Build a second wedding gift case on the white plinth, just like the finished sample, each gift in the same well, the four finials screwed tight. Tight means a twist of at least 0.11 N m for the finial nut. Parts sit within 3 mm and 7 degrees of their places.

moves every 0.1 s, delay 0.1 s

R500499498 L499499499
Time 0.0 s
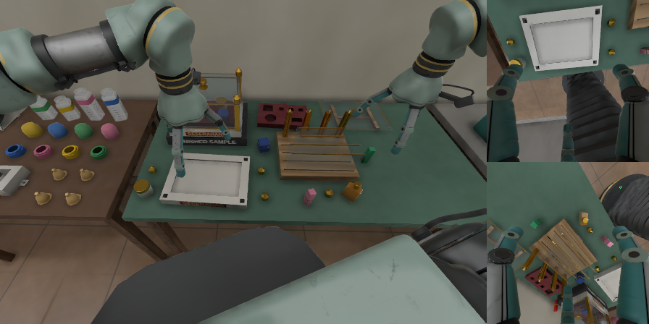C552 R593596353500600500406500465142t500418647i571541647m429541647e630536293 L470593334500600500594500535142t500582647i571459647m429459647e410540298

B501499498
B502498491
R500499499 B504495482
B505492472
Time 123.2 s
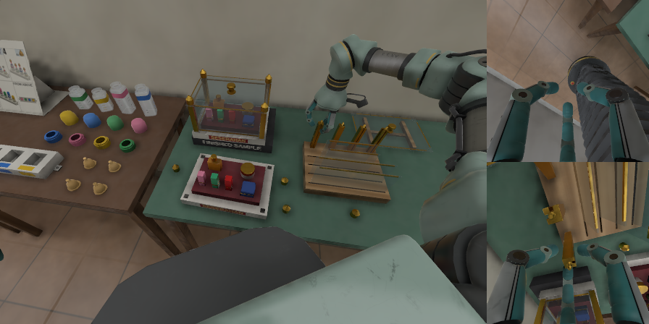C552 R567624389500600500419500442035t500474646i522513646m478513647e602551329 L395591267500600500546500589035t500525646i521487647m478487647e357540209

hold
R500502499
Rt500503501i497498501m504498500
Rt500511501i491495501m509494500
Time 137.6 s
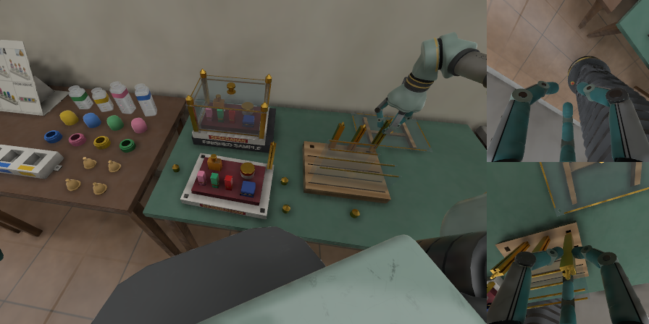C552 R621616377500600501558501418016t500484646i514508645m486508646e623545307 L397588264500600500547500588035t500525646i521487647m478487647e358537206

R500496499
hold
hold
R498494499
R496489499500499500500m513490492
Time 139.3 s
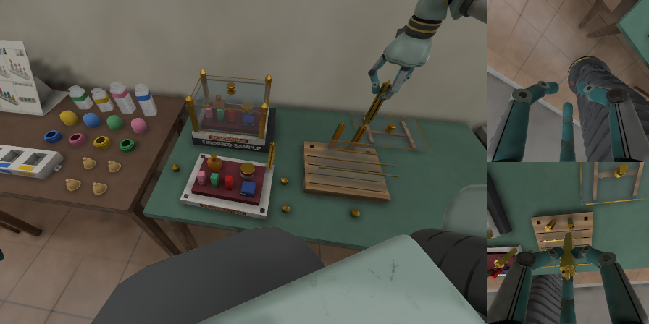C552 R596586381500600500574500432016t500483646i513508645m486508646e617535314 L395591267500600500546500589035t500525646i521487647m478487647e357540209

R419508496500477501500
R414510495499476501500
R412511496499476501500e463492530
R411512495499476501500
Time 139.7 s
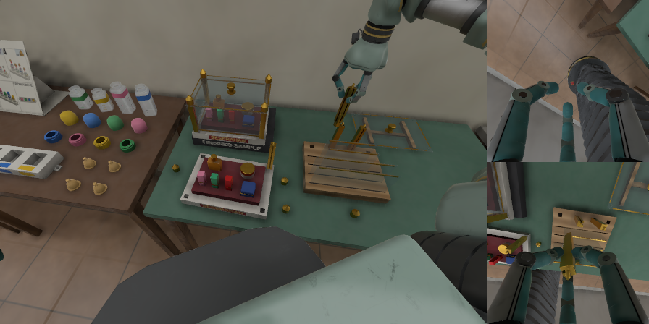C552 R571588380500600500588500452016t500483646i513508646m486508646e610534320 L395591267500600500546500589035t500525646i521487647m478487647e357540209

R411512495500476501500
R411512495500475501500
R411512495500475501500
R411513496500475501500
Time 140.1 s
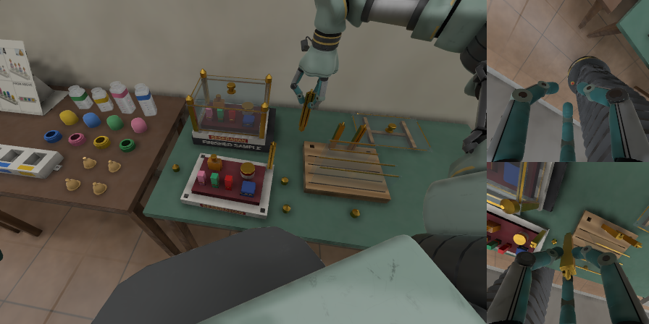C552 R546589375500600499597500476016t500483646i513508646m486508646e599529326 L397588264500600500547500588035t500525646i521487647m478487647e358537206

R411514495500476502500
R411515495500476502500
R412518495500476502500
R414522495500476501500
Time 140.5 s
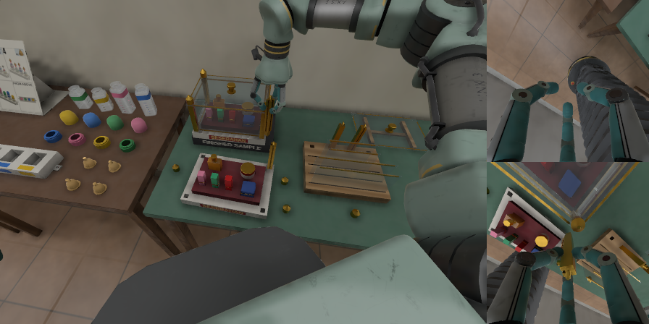C552 R518594374499600499600501502016t500483646i513508646m486508646e580529335 L397588264500600500547500588035t500525646i521487647m478487647e358537206

R415526496500476501500
R415527496500477501500
R417527496500477501500
R421526496500478501500
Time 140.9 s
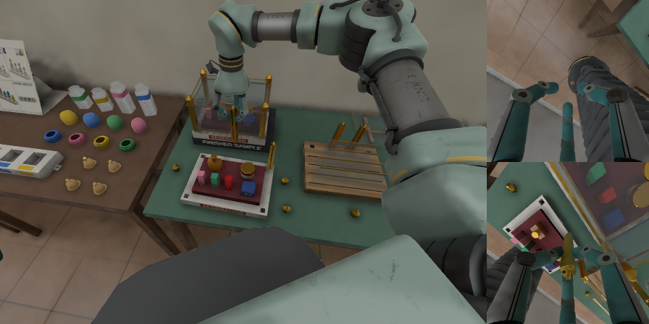C552 R492602374499600498596501527016t500483646i513508646m486508646e556534341 L397588264500600500547500588035t500525646i521487647m478487647e358537206

R431524496501481501500
R443523496501484501500
R459523497501488501500i488491493
R473524498
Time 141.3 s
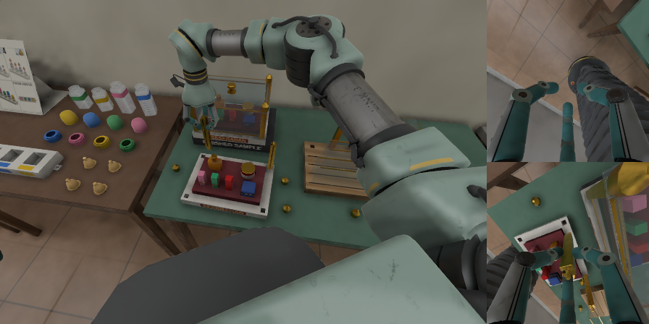C552 R464610378499600497588502547016t500483646i513508646m486508646e527540345 L392588268500600500546500589035t500525646i521487647m478487647e354537210

R486522499501496501500
R494519499
R499512499500499501500
R500506499
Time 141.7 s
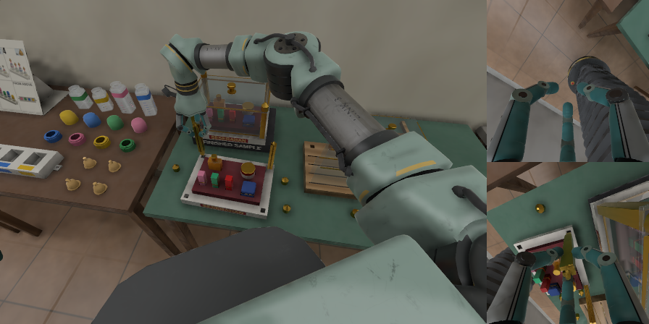C552 R459617378499600498586502552016t500483646i513508646m486508646e519545343 L392588268500600500546500589035t500525646i521487647m478487647e354537210

Rt500513494m512490493
hold
hold
hold
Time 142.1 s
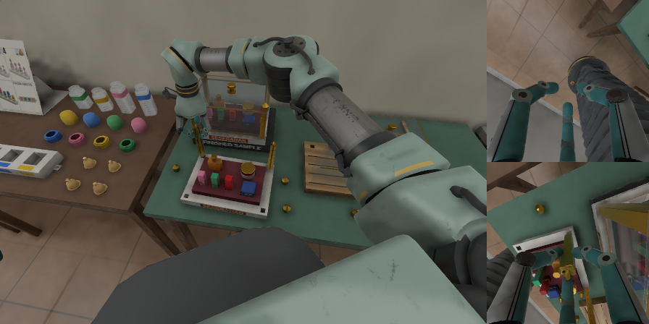C552 R464618373498600498586503551016t500483646i513508646m485508646e524547338 L397588264500600500547500588035t500525646i521487647m478487647e359537206

hold
R502499499
R503499499
hold
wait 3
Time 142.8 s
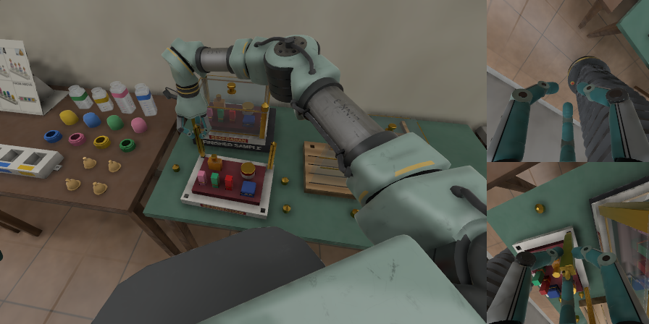C552 R465618373498600498586503551016t500483646i513508646m485508646e525547338 L397588264500600500547500588035t500525646i521487647m478487647e359537206

R501500500501499500500
R500502500
R500503500501498500500
R500504499t500513493i489491493
R501504499
R501504499
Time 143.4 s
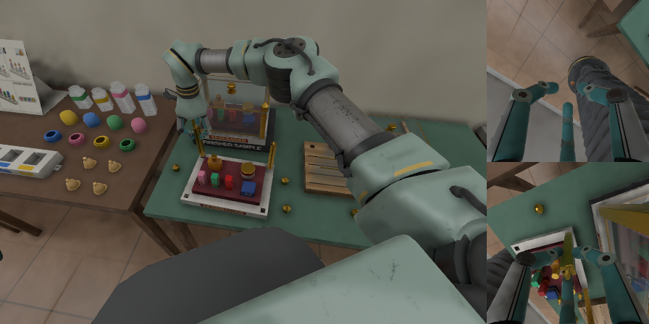C552 R465619373499600498585502552016t500483646i513508646m485508646e525547338 L397588264500600500547500588035t500525646i521487647m478487647e359537206

R501502499500500500500
R501501499
hold
hold
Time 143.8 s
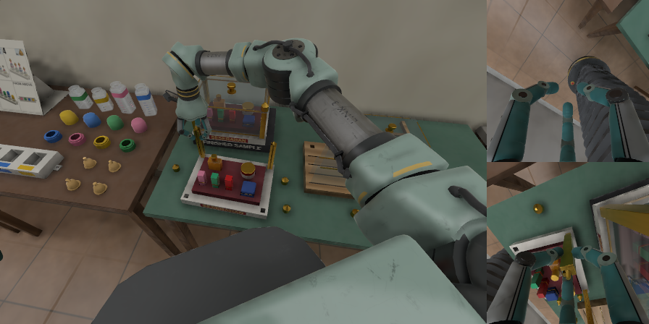C552 R465620373499600498585502553016t500484646i513508646m485508646e524548338 L397588264500600500547500588035t500525646i521487647m478487647e359537206

hold
R501503499
R501507499
R501510499
R501509500
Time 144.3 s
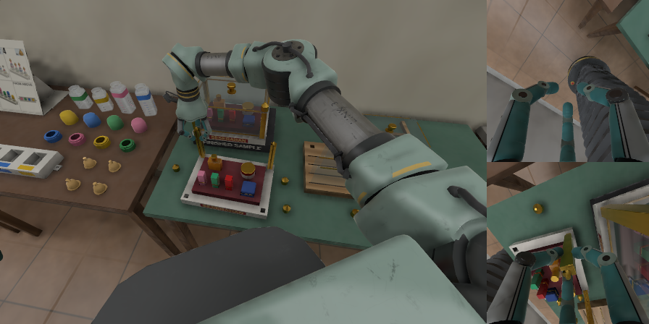C552 R465622373499600498585502553016t500484646i513508646m485508646e524549338 L397588264500600500547500588035t500525646i521487647m478487647e359537206

R501506500
Rt500510495i492493495m510492494
R502501499t500503499i497497499m503497499
Rt500499500i501500500m499500500
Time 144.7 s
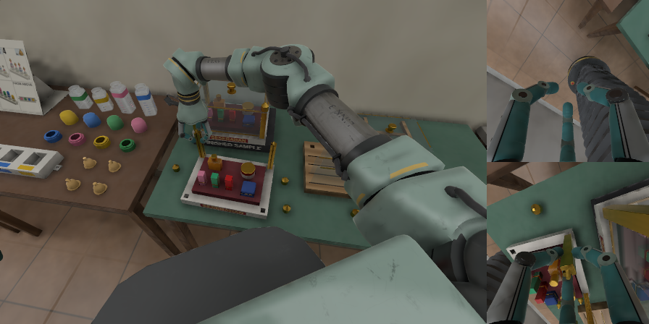C552 R465624373499600498585502553016t500483646i513508646m485508646e524550338 L397588264500600500547500588035t500525646i521487647m478487647e359537206

Rt500498500i502501500m498501500
Rt500497500i503502500m497502500
Rt500497500i503502500m497502500
hold
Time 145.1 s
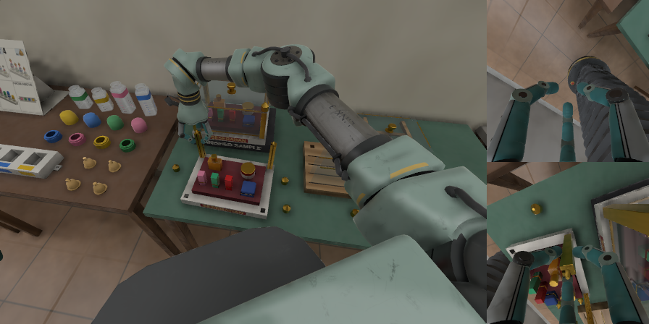C552 R465624373499600498585502553021t500481646i515509646m483509646e524550338 L397588264500600500547500588035t500525646i521487647m478487647e359537206

R501499499i503502500m498501500
Rt500498500i503502500m498501500
Rm498501500
hold
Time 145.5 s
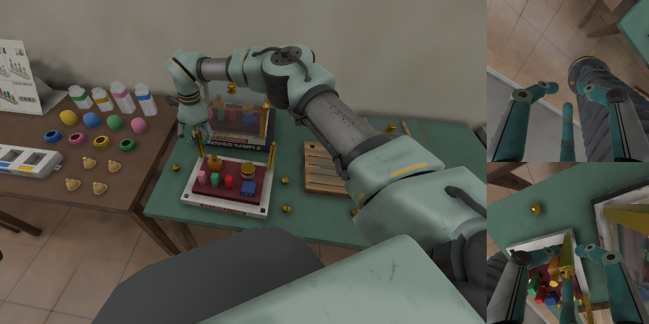C552 R465624373499600498585502553028t500478646i519511646m481511646e524550338 L397588264500600500547500588035t500525646i521487647m478487647e359537206

Rm499501500
Rt500499500
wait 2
R501491499
R501482500
R502465500
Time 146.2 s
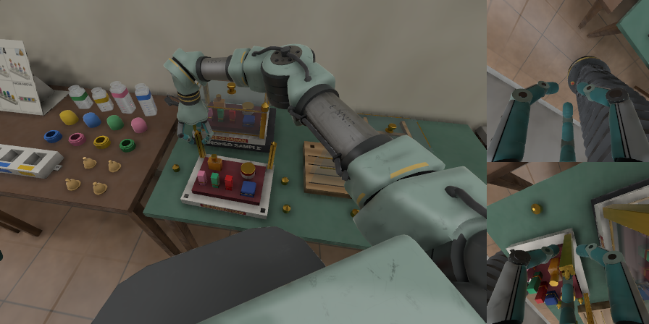C552 R465623373499600498585502553031t500476646i520512646m479512646e524550338 L397588264500600500547500588035t500525646i521487647m478487647e359537206

R506453500
R518449500
R533452501500499500500
R554459503
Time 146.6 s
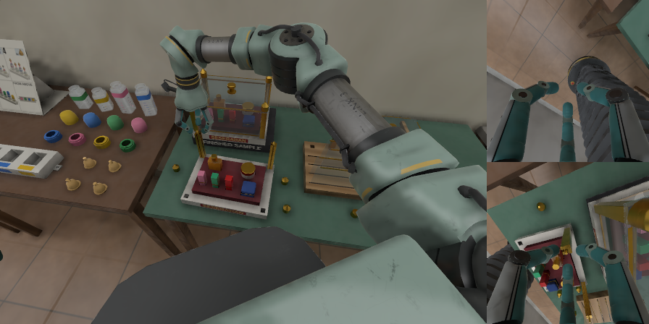C552 R461610378499600499584502554031t500476646i520512646m479512646e521542344 L392588268500600500546500589035t500525646i521487647m478487647e354537210

R572465505500499500500
R584469506500499500500
R589471506
R590471505500498500500
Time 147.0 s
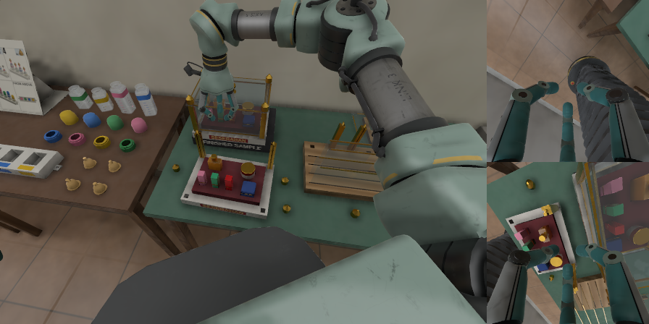C552 R488599375499600499584502554031t500476646i520512646m479512646e546533341 L397588264500600500547500588035t500525646i521487647m478487647e359537206

R590473505
R590480505500498499500
R590490505
R591503505500499499500
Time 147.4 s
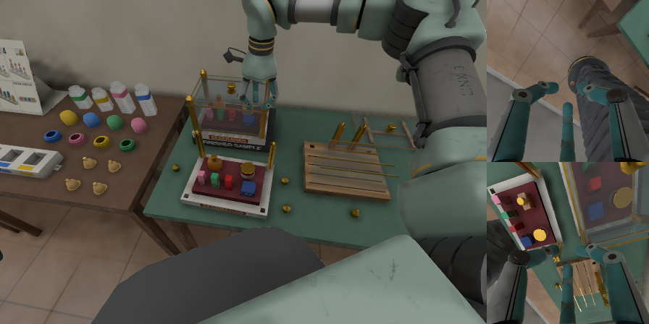C552 R516592377499600500583501555031t500476646i520512646m479512646e571527337 L397588264500600500547500588035t500525646i521487647m478487647e358537206

R591512506500499499500
R592518506
R591520506500498499500
R591521506
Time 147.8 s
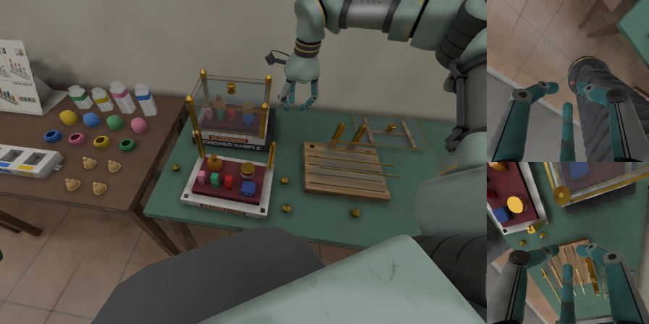C552 R544595379499600500583501556031t500476646i520512646m479512646e591528330 L397588264500600500547500588035t500525646i521487647m478487647e358537206

R591522505
R587521505500499500500
R580519504
R563515503501499499500
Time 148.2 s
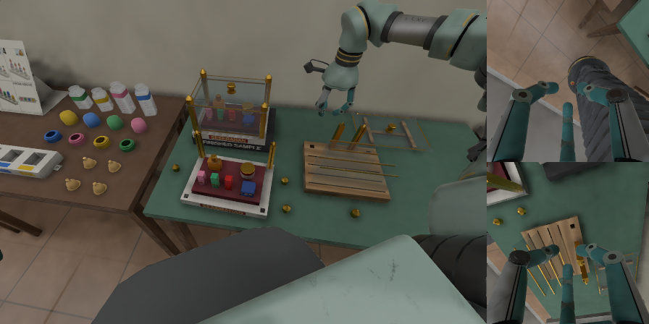C552 R572602381499600499582501557031t500476646i520512646m479512646e606534322 L397588264500600500547500588035t500525646i521487647m478487647e358537206

R545510502501499499500
R526506501
hold
hold
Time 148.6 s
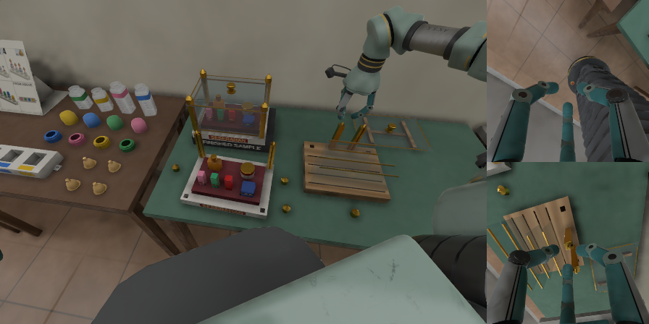C552 R586606382500600500581500558031t500476646i520512646m479512646e612537317 L397588264500600500547500588035t500525646i521487647m478487647e358537206

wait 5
R499499498
hold
hold
hold
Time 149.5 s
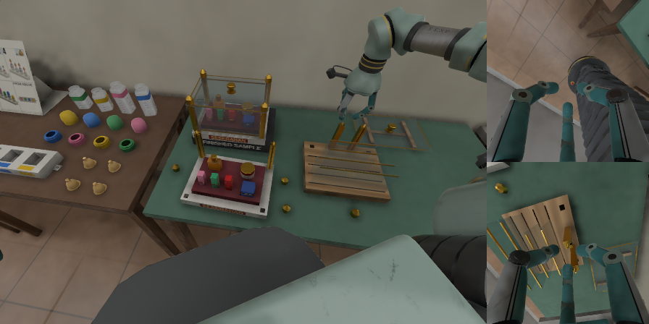C552 R586606382500600500581500558031t500476646i520512646m479512646e613537317 L397588264500600500547500588035t500525646i521487647m478487647e358537206

R499505499500501500500
R499513499500502500500
R499524498
R500532498500502500500
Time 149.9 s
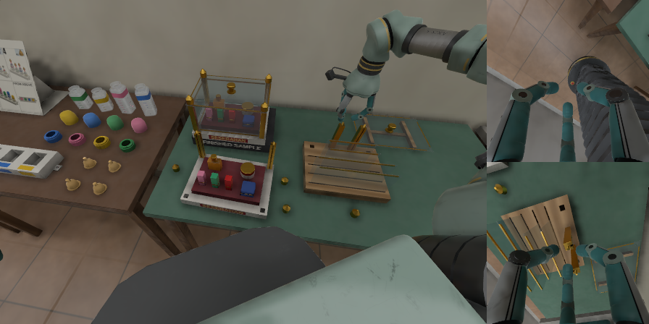C552 R586608382500600500582500557031t500476646i520512646m479512646e612538317 L397588264500600500547500588035t500525646i521487647m478487647e358537206

R500537498
R500537498
R500531499
R500523499
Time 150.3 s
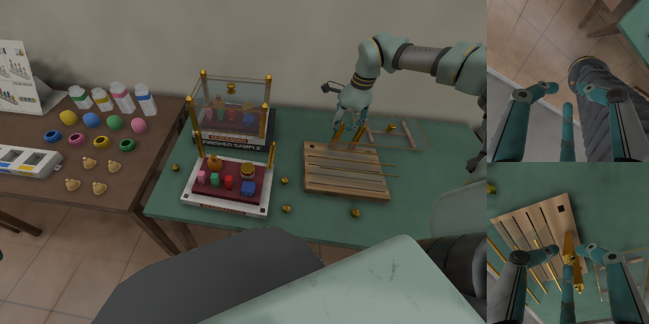C552 R586619381500600500583500556031t500476646i520512646m479512646e612542318 L397588264500600500547500588035t500525646i521487647m478487647e358537206

R500513499
hold
hold
Rt500503500i497498500m503499500
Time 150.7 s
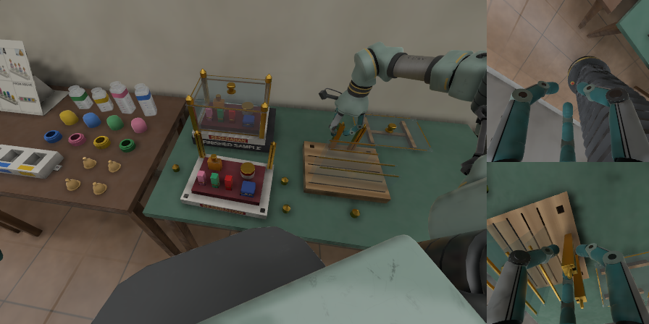C552 R586624381500600500583500556031t500476646i520512646m479512646e611545319 L397588264500600500547500588035t500525646i521487647m478487647e358537206

Rt500504500m503498500
Rt500504500m503498500
Rt500504500i497498500m503498500
Rt500504500i497498500m504498500
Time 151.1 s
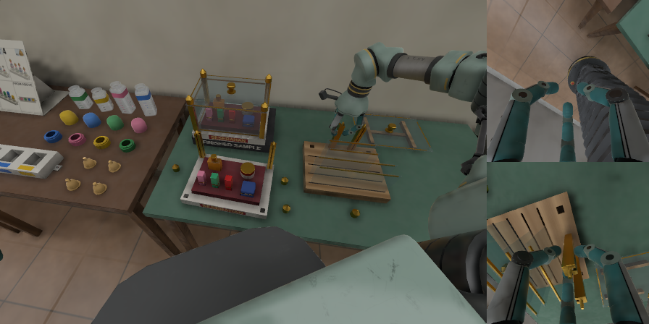C552 R586624381500600500583500556025t500480646i517510646m482510646e611545319 L397588264500600500547500588035t500525646i521487647m478487647e358537206

Rt500504500i497498500
Rt500503500i497498500m504498500
Rt500503499i495497498m505497498
Rt500508496i489494494m511494494
Rt500512493i484491490m515491490
Rm515491491
R500495499i486492492m514492492
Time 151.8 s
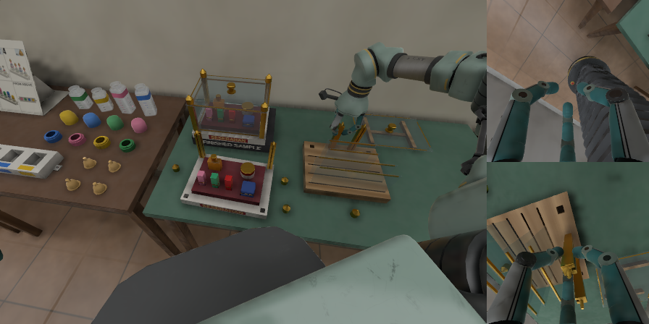C552 R586624381500600500583500556017t500484646i514508646m486509646e611545319 L397588264500600500547500588035t500525646i521487647m478487647e358537206

R500489499t500511495m513492493
R500481499
R500475499
R500474499
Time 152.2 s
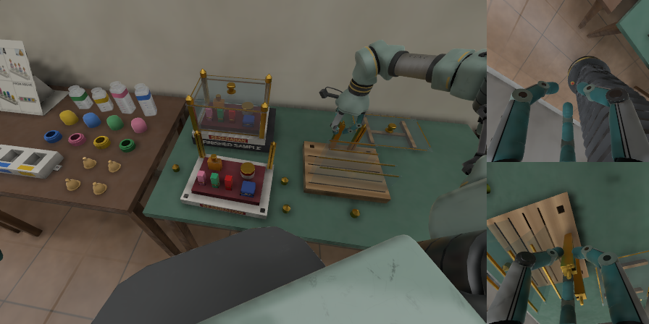C552 R586622381500600500583500556017t500484646i514508645m486508646e612544319 L397588264500600500547500588035t500525646i521487647m478487647e358537206

R501478499
R501485499
hold
R500496499
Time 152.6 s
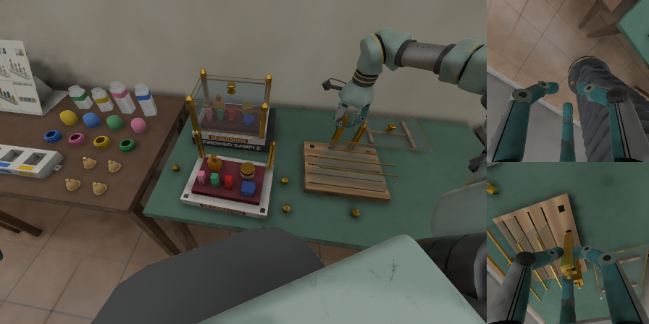C552 R586615381500600500583500556017t500484646i514508645m486508646e612541318 L397588264500600500547500588035t500525646i521487647m478487647e358537206

hold
Rm513491493
hold
R499498499
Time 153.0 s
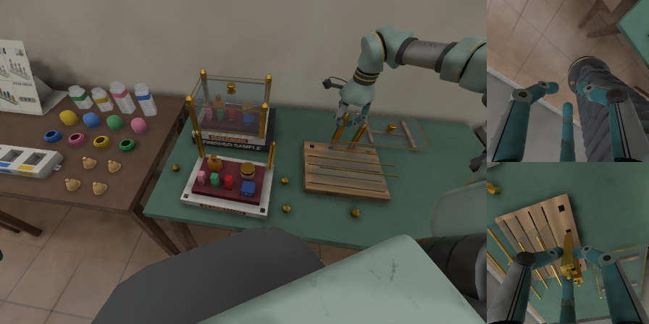C552 R586614381500600500583500556017t500484646i514508645m486508646e612541318 L397588264500600500547500588035t500525646i521487647m478487647e358537206

R498494498
R495489497
R489478495
R483467493i488491493m513491492
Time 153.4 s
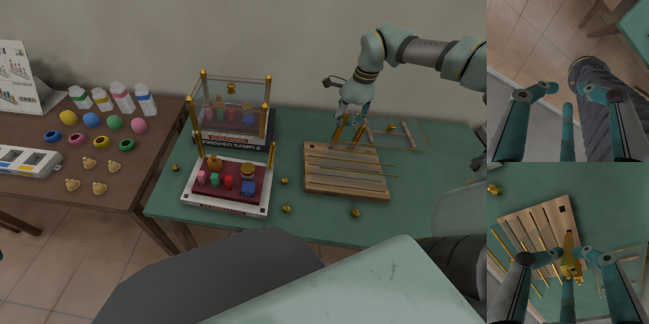C552 R585613381500600500583500556017t500484646i514508645m486508646e612540318 L397588264500600500547500588035t500525646i521487647m478487647e358537206

R477456490
R472449488
R470452487500501500500
R467459486
